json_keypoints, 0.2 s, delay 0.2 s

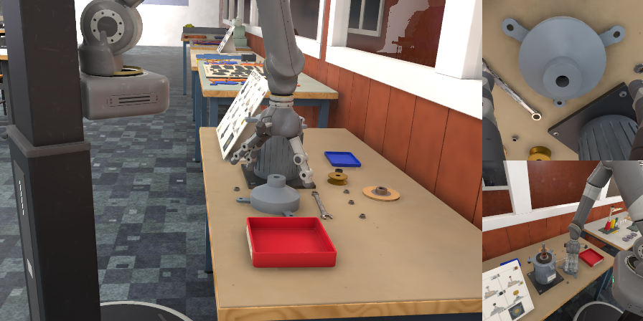R 427 -159 94, 2 1 -100, -30 95 0, 152, tips 0 -93 176, 30 121 160, 0 90 178, -30 122 159. Base. Camera -317 -1035 488, 55 77 -31, 82 -57 4
{"arm": {"points": [424.7, -160.1, 213.9, 452.4, -241.1, 93.5, 400.7, -76.7, 94.3], "thumb": [0.0, -92.6, 175.9], "index": [30.3, 121.4, 159.8], "middle": [0.0, 90.2, 177.6], "ring": [-30.3, 122.4, 158.5]}, "base": [0.0, 0.0, 0.000]}

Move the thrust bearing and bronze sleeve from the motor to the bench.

{"arm": {"points": [424.8, -160.2, 221.5, 450.1, -233.4, 101.2, 403.2, -84.5, 101.9], "thumb": [0.0, -80.7, 176.0], "index": [30.3, 123.8, 157.7], "middle": [0.0, 76.6, 178.2], "ring": [-30.3, 123.9, 157.1]}}
